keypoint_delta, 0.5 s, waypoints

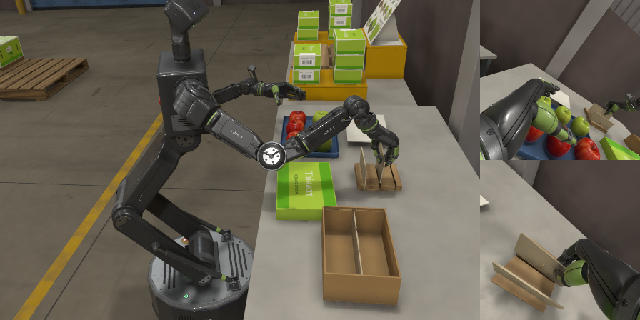R 428 746 1254, -1 100 1, 100 1 -5, 0, tips 15 40 124, 20 54 125, 4 53 124, -13 51 122, -27 52 110. L 173 699 1703, 41 22 -88, -91 18 -38, 96, tips 15 12 123, 21 -106 124, 4 -106 125, -13 -107 122, -28 -104 102. Base. Camera 1693, -3 50 87, 100 5 0

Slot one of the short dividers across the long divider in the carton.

R479404481522501495521498491t502515494i500491497m500497499r501497499l500500500 L500500501500501500500499499 B500500500
